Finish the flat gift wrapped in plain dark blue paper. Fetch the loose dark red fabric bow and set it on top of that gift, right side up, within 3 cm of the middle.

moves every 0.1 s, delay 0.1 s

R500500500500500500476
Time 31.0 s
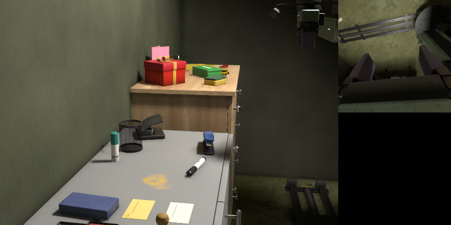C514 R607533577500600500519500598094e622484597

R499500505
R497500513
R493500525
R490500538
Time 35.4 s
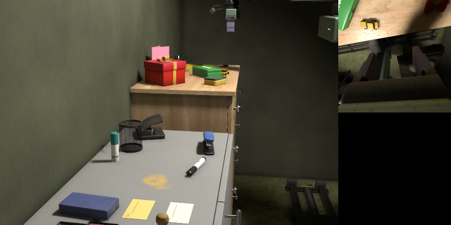C514 R580533799500600500519500598070e597484780

hold
R499500502500497500500
R499500505500494500500
R499500509500490500500
R499500512500486500500
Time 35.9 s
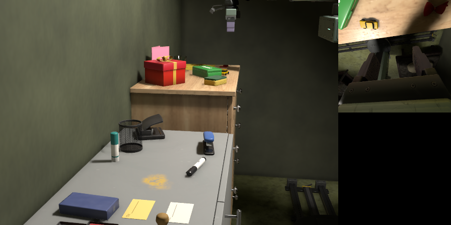C514 R580533800500600500514500599070e596484781

R499500514500484500500
R499500514500483500500
R498500514500482500500
R498500515500482500500
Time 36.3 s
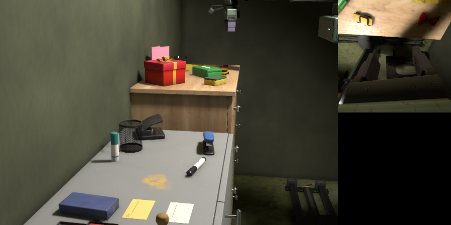C514 R579533806500600500490500600070e596484787

R499500516500482500500
R499500515500482500500
R498500515500483500500
R498500515500483500500
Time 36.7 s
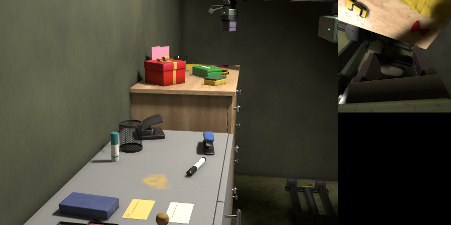C514 R578533812500600500463500593070e594484793

R499500515500482500500
R499500515500482500500
R499500515500483500500
R498500515501483500500
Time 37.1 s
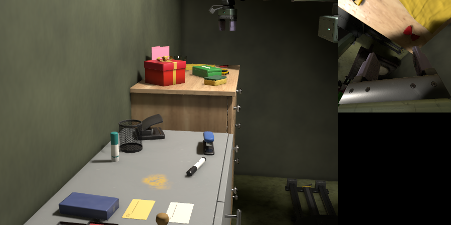C514 R578533819500600499439501579070e593484800

R498500515501482500500
R499500515500482500500
R499500515500483500500
R498500515500483500500
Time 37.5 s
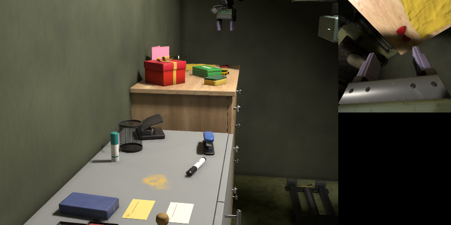C514 R577533826500600500420500560070e592484806

R498500514500483500500
R499500513500485500500
R500500510500489500500
R500500506500493500500
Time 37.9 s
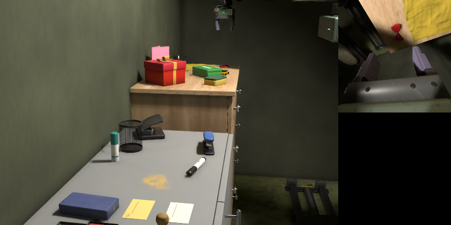C514 R576533832500600500407501538070e591484812

R499500503500496500500
hold
hold
hold
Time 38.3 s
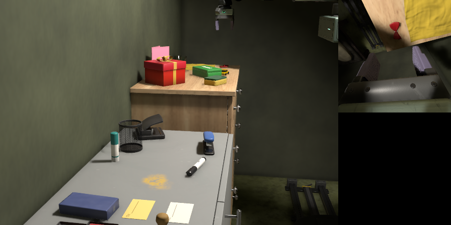C514 R576533834501600500405501531070e591484814

R500501499
R500506500e501505499
R500512500e501512500
R500517500e501517500
R500522500e501519499
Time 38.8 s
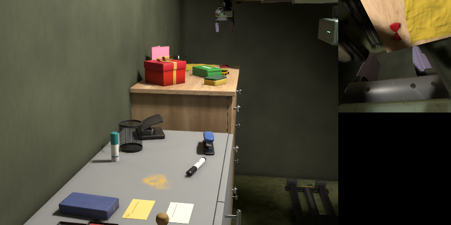C514 R576537834500600500405501531070e591487814

R500527500e501522500
R500529500e501522500
R500529500e501522500
R500528500e501522500
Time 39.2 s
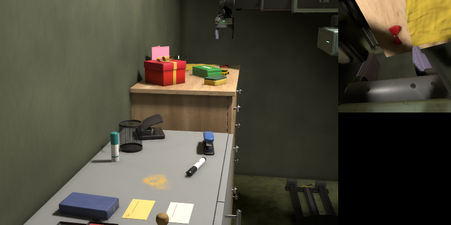C514 R576547834500600500405501531070e591496814

R500529500e501521500
R500528500e501522500
R500528500e501521500
R500528500e500521500
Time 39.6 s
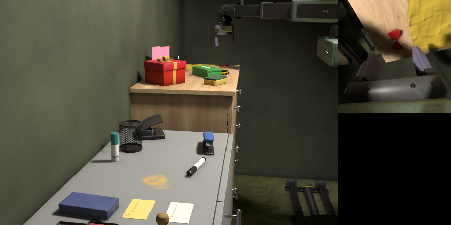C514 R576557834500600500405501531070e591507814

R500528500e500521499
R500528500e500522499
R500528500e500522500
R500529500e501522500
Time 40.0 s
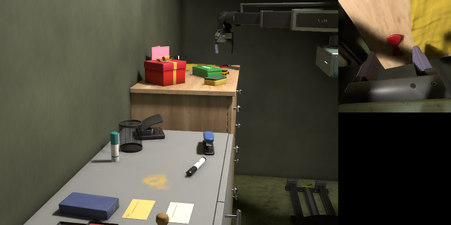C514 R576566834501600500405501531070e591516814

R500527500e501522500
R500523500e500521500
R500517500e500517500
R500508500e500508499
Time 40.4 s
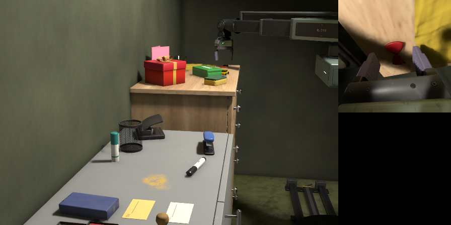C514 R576576834501600500405501531070e591526814

hold
hold
R500499502500501500500
R501500504
R502500504500501500500
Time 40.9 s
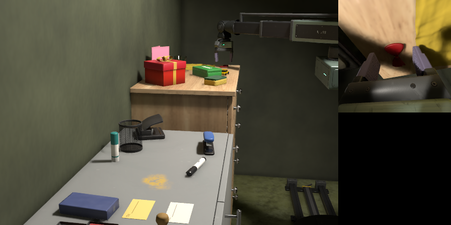C514 R576577834501600500405501532070e591528814

R502500504500502500500
hold
hold
hold
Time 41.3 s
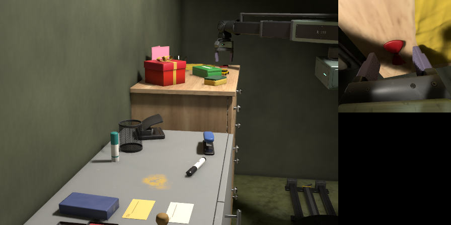C514 R577577836501600500406501534070e591529815

R500502500
R500508500e501508500
R500515500e501515500
R500518500e501518500
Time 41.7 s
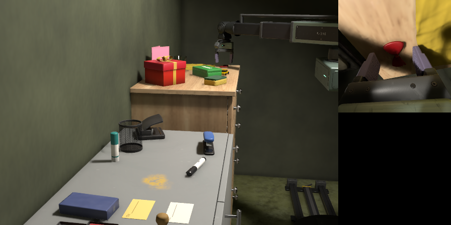C514 R577580836501600500406501534070e591530815

R500514500e501514500
R500506500
hold
hold
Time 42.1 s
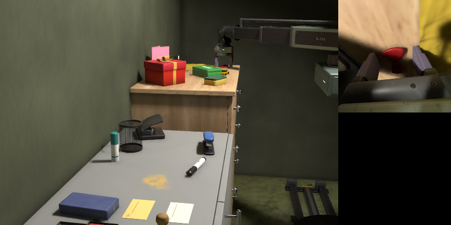C514 R577584836501600500406501534070e591536815

hold
R500500500500500500460
R500501500500500500460
R500501500500500500460
R500500500
R500499500500500500467
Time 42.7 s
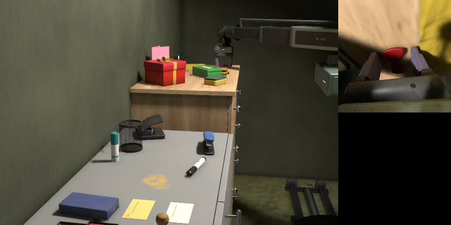C514 R577584836501600500406501534056e591536815

hold
R500500500
hold
hold
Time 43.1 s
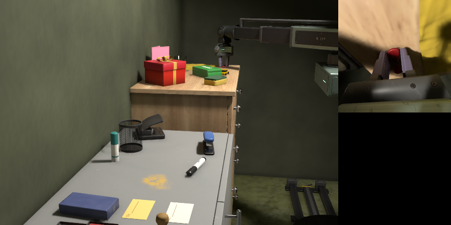C514 R577584836501600500406501534025e591535815

hold
R500498500
R500492500e501492500
R500483500e501484500
R500476500e501479500
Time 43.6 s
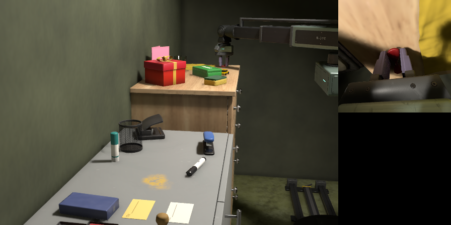C514 R577583836501600500406501534024e591534815

R500472500e501478499
R500471500e501478499
R500472500e501478499
R500472500e501479499
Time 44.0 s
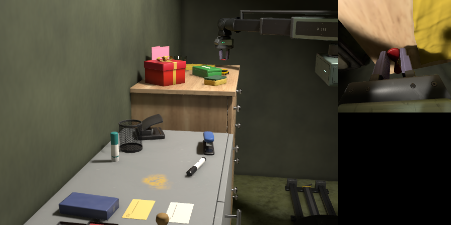C514 R577573836501600500406501534024e591524815

R500476500e501479499
R500484500e501484499
hold
R500500500
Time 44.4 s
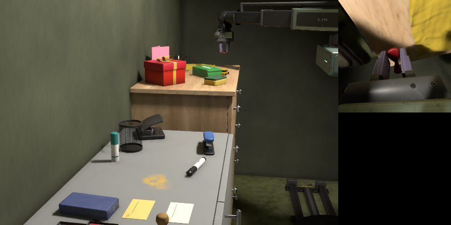C514 R577564836501600500406501534024e591515815

hold
hold
hold
B500503500
B500509500
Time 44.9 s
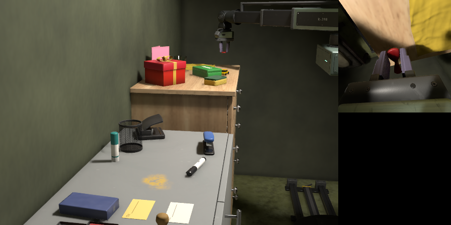C514 R577564836501600500406501534024e591515815

B500516500
B500523500
B500530500
B500536500
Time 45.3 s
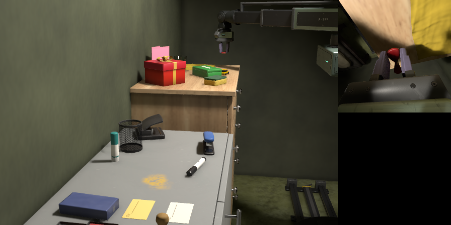C514 R576564830501600500406501534024e590515809

B500541500
B500547499
B500552499
B500556500
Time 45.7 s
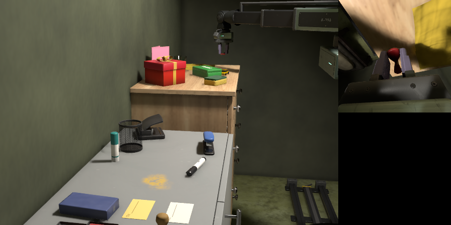C514 R573564812501600500406501534024e587515792

B500560500
B500564500
B500566500
B499569500
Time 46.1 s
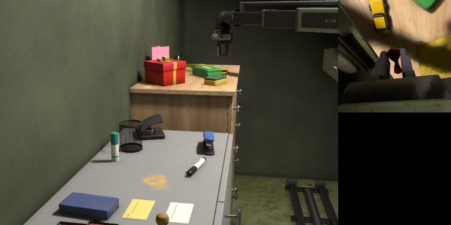C514 R568564786501600500406501534024e582515766

B499570499
B500571499
B500571500
B500571500
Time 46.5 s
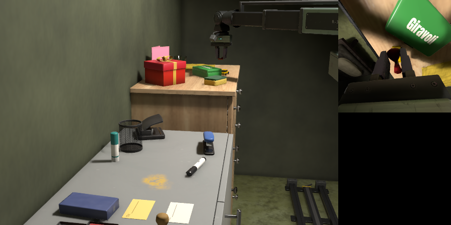C514 R563564756501600500406501534024e577515735

B500570500
B500568499
B500565499
B499563500
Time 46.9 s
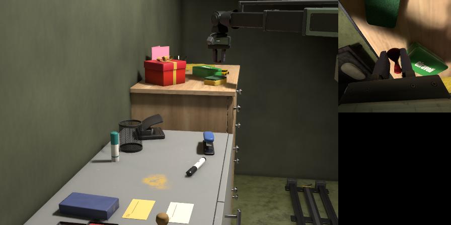C514 R557564725501600500406501534024e571515705

B499559500
B500555500
B500550500
B500544500
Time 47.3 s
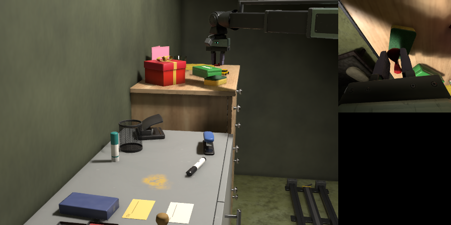C514 R552564699501600500406501534024e566515679

B500539500
B500533500
B500527499
B500520499
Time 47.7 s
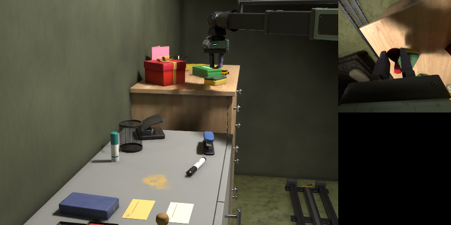C514 R549564682501600500406501534024e563515662

B500514500
B500507500
hold
hold
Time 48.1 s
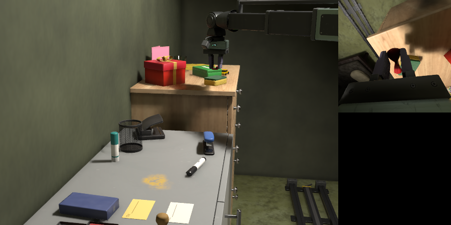C514 R548564675501600500406501534024e562515655

hold
hold
R496500493500502500500
R492500484500503500500
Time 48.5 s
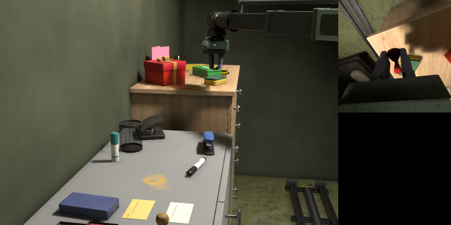C514 R548564676501600500406501534024e562515655

R485500472500506500500
R480500463500508500500
R477500456500509500500
R476500453500510500500
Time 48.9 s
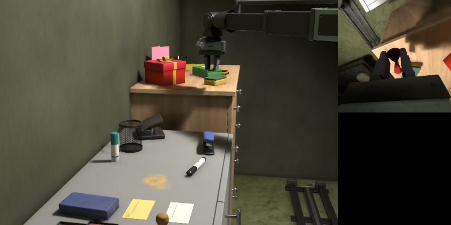C514 R542564664501600500409501542024e557515645

R475500453500511500500
R475500453500510500500
R475500453499510500500
R475500453499510500500
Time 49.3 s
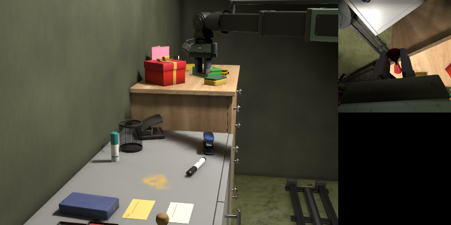C514 R531564643501600500417500556024e549515626

R475500453500510500500
R475500453500511500500
R475500453499511501500
R475500453499510501500
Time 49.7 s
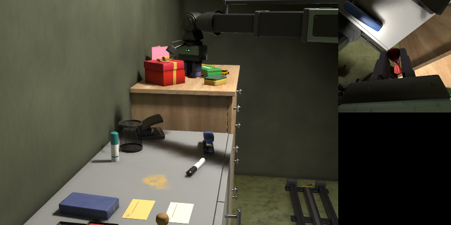C514 R520564622501600500427501569024e540515607

R476500453500510500500
R475500453500510500500
R475500452499510500500
R475500453499510500500
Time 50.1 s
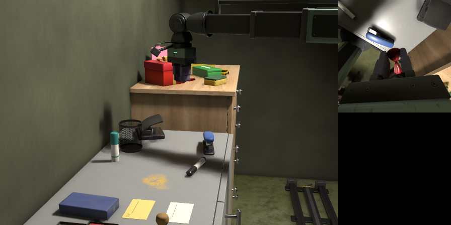C514 R509564601501600500439500579024e531515589

R475500453500510500500
R475500453500510501500
R475500453499510501500
R475500453499510500500
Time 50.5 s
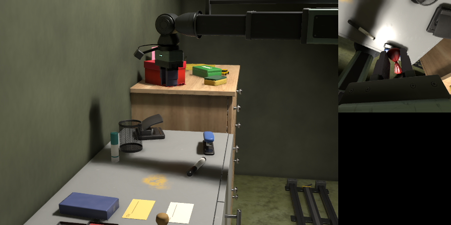C514 R498564580500600500452500588024e522515571

R474500453500510500500
R475500453500510500500
R475500453499510500500
R475500453499510500500
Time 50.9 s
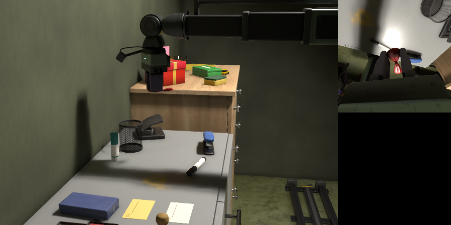C514 R487564559501600500467500594024e512515554

R475500453500510501500
R475500453500511501500
R475500453499511500500
R475500453499510500500
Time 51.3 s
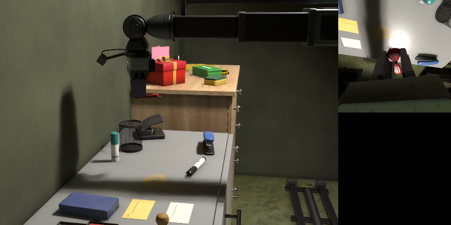C514 R476564538500600500483500599024e501515536

R475500453500510500500
R475500453500510500500
R475500453499510500500
R475500453499510501500
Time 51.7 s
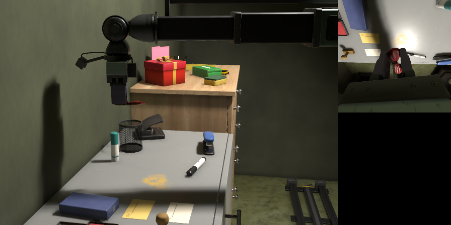C514 R465564517500600500499500600024e490515518

R475500453500510501500
R475500454500510500500
R476500456500509500500
R479500459499509500500
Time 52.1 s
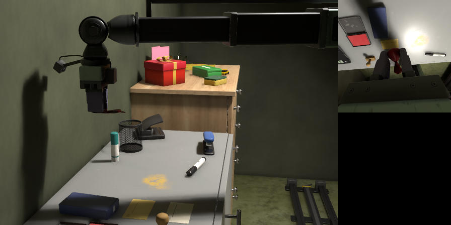C514 R454564496500600500514500599024e479515499

R484500469499507500500
R489500481500504501500
R495500491
hold
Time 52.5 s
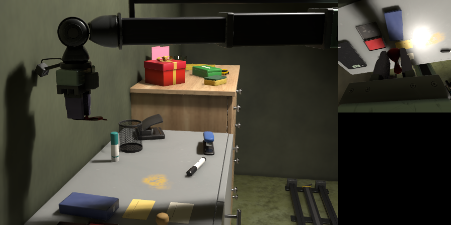C514 R447564482500600500525500597024e472515487

hold
hold
R500500500
R500501500
R500506500e499506500
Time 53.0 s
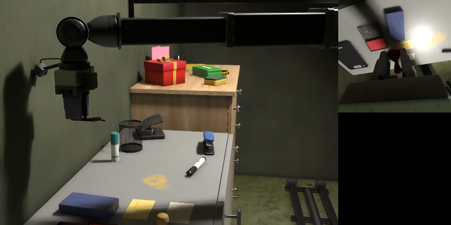C514 R447564481499600500525501597024e472515486

R500512500e499512500
R500518500e499518500
R500523500e499520500
R500527500e499522500
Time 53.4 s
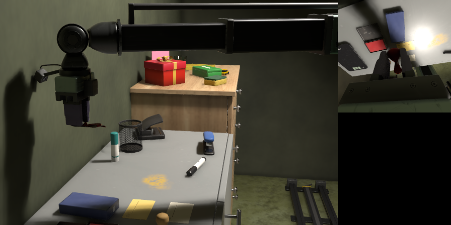C514 R447569481499600500525501597024e472520486

R500528500e499522500
R500529500e499522500
R500528500e499521500
R500529500e499521500
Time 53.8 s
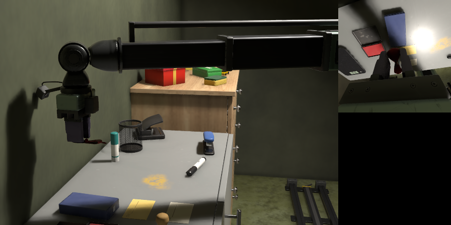C514 R447579481499600500525501597024e472530486

R500528500e499521500
R500529500e499521500
R500528500e499521500
R500528500e499521500
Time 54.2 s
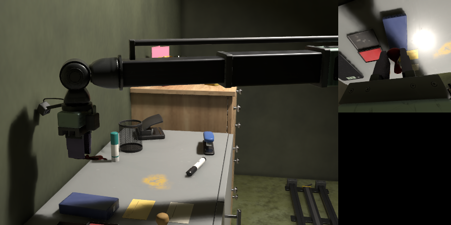C514 R447589481499600500525501597024e472540486

R500529500e499522500
R500528500e499522500
R500528500e499522500
R500526500e499521500
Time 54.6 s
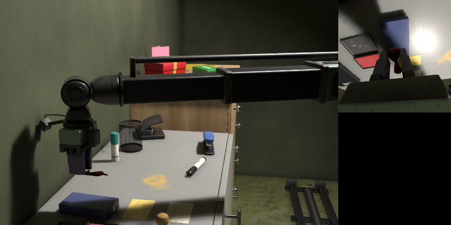C514 R447599481499600500525501597024e472550486

R500522500e499522500
R500515500e499515500
hold
hold
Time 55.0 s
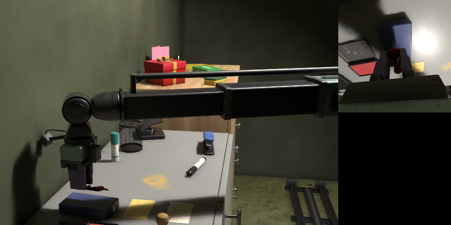C514 R447608481499600500525501597024e472559486

hold
hold
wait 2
R500501500
R500502500
